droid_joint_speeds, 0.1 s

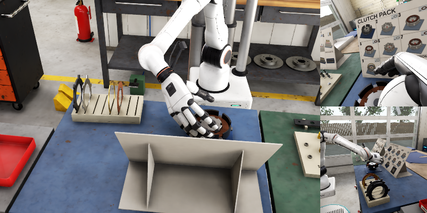R joints 35 12 102 41 85 -66, 605 -74 115, -1 80 -60, 100 -1 -3, 136, tips 21 -15 175, 30 148 177, 6 159 173, -18 164 163, -42 155 141. Torso joints 349. Base. Camera 1537 -221 850, -79 -3 -61, -4 100 1

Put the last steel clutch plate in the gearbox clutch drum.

[-0.01, -0.03, 0.00, -0.01, 0.01, 0.03, 0.00, 0.000, 0.000, 0.000, 0.000, 0.000, 0.000, 0.000, -0.019, 0.011, 0.002, -0.014, 0.010, 0.003, -0.015, 0.006, 0.000, 0.000, 0.000, 0.00]
